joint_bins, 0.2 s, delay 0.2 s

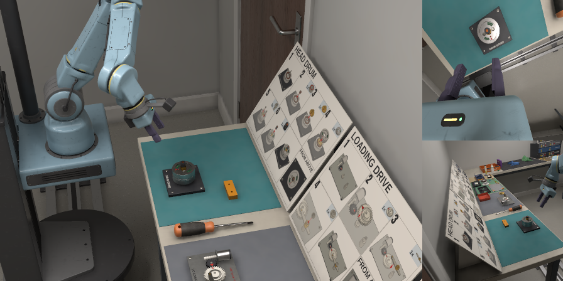R joints 0 31 -90 119 40 80 58, 289 -365 964, 42 -13 -90, -30 -95 -1, 50. Torso joints 383. Base. Camera 118 -1781 2006, 17 78 -60, 97 -23 -2

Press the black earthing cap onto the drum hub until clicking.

done
